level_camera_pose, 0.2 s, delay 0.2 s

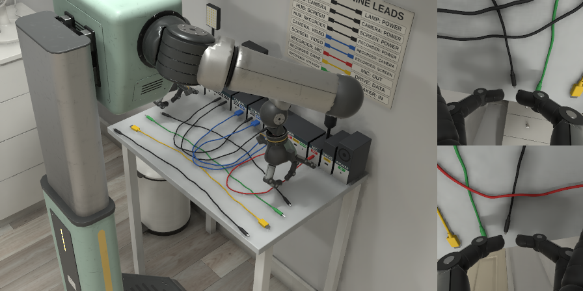R 214 1094 1254, 20 98 -9, 76 -10 64, 14, tips 0 -17 129, 23 103 129, 0 15 130, -23 103 129. L -145 1093 1658, -6 98 21, -72 10 -69, 14, tips 0 17 129, 23 -103 129, 0 -15 130, -23 -100 132. Base. Camera 1156, 1 61 79, 100 -2 0
R554774563520598491576490564014t500500500i500500500m500500500r500500500 L464773664494598521428510431014t500500500i500500500m500500500r500500500 B500500500

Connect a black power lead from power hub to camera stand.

R554778563519598489583490555014 L464778665492598520435510424014r500496496
